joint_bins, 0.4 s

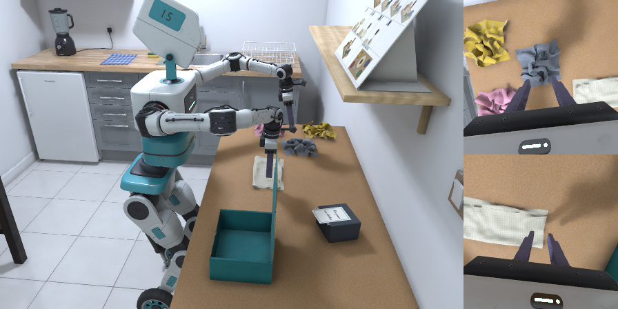R joints 104 23 -109 89 103 -77 61, 490 -93 877, 0 0 -100, 3 -100 0, 36. L joints 106 47 -103 83 94 -80 38, 579 297 943, 20 1 -98, 3 -100 0, 56. Torso joints 312. Base. Camera 515 -1454 1673, -12 88 -47, 99 14 0

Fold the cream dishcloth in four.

119 125 116 132 119 146 134 72 128 128 128 128 128 128 128 112 128 128 128 128
